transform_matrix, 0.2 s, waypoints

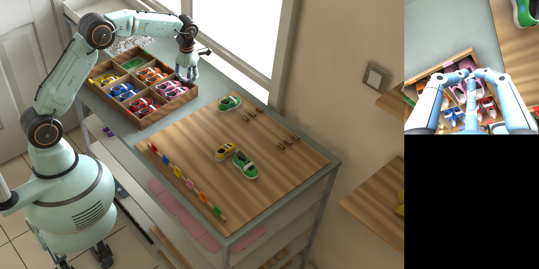R -62 -615 928, 2 -4 -100, -61 79 -5, 12, tips 0 -14 146, 12 7 146, -12 7 147. Base. Camera -1265 309 2144, 54 -45 -71, -63 -77 1
matrix: -0.794 -0.608 0.021 -0.062 -0.608 0.792 -0.045 -0.615 0.011 -0.049 -0.999 0.928; gripper: 0.012; thumb: 0.000 -0.014 0.146; index: 0.012 0.007 0.146; middle: -0.012 0.007 0.147
base: 0.000 0.000 0.000

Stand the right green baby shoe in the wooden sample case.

matrix: -0.806 -0.592 0.013 -0.117 -0.592 0.804 -0.056 -0.642 0.023 -0.053 -0.998 0.927; gripper: 0.013
